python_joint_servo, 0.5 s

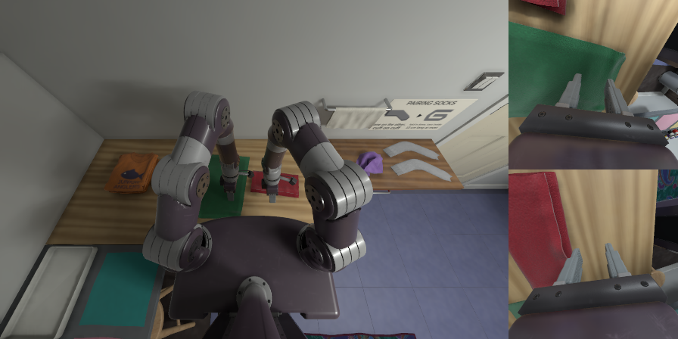R joints -23 32 40 101 -1 21 -63, 302 -89 892, -21 -10 -97, -98 5 21, 44. L joints -17 47 14 117 1 17 104, 313 108 891, -24 7 -97, -97 2 24, 44. Torso joints 796. Base. Head 0 60. Camera 10 -2 1658, 50 0 -87, 0 -100 0
right.servo_j([-0.404, 0.553, 0.695, 1.769, -0.019, 0.361, -1.104])
right.gripper.move(0.044)
left.servo_j([-0.302, 0.823, 0.237, 2.037, 0.024, 0.294, 1.815])
left.gripper.move(0.044)
torso.move(0.796)
base.move(0.000, 0.000, 0.000)
head.move(0.000, 1.049)

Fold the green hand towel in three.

right.servo_j([-0.404, 0.553, 0.695, 1.769, -0.019, 0.362, -1.105])
left.servo_j([-0.305, 0.825, 0.237, 2.035, 0.027, 0.295, 1.816])
base.move(-0.013, 0.131, -0.003)
